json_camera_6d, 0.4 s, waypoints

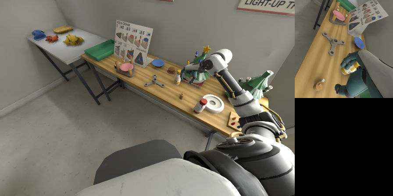R 262 -124 656, 0 61 80, -62 -63 48, 48, tips 15 15 124, 24 78 125, 6 78 125, -10 40 66, -22 39 59. Base. Camera 615, -1 -61 -79
{"arm": {"position": [0.262, -0.124, 0.656], "rotation": [-0.787, 0.491, -0.373, -0.617, -0.626, 0.478], "gripper": 0.048, "thumb": [0.015, 0.015, 0.124], "index": [0.024, 0.078, 0.125], "middle": [0.006, 0.078, 0.125], "ring": [-0.010, 0.040, 0.066], "little": [-0.022, 0.039, 0.059]}, "base": [0.000, 0.000, 0.000]}

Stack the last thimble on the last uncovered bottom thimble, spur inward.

{"arm": {"position": [0.261, -0.124, 0.656], "rotation": [-0.781, 0.498, -0.377, -0.625, -0.618, 0.477], "gripper": 0.048, "thumb": [0.015, 0.015, 0.124], "index": [0.024, 0.078, 0.125], "middle": [0.006, 0.078, 0.125], "ring": [-0.010, 0.040, 0.066], "little": [-0.021, 0.039, 0.059]}, "base": [-0.026, -0.006, -0.022]}
